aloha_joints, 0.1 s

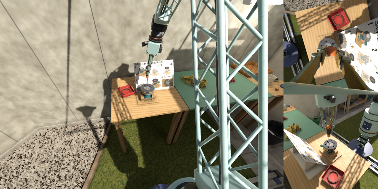R joints 4 33 94 11 49 -79, 847 -8 309, 8 14 -99, 93 -37 2, 32. Torso joints 162. Base. Camera 61 195 778, 73 -14 -67, -19 -98 0
[0.071, 0.574, 1.646, 0.194, 0.860, -1.384, 0.18, 0.162, 0.000, 0.000, 0.000]

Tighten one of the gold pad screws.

[0.047, 0.566, 1.665, 0.129, 0.823, -1.007, 0.01, 0.161, 0.000, 0.000, 0.000]
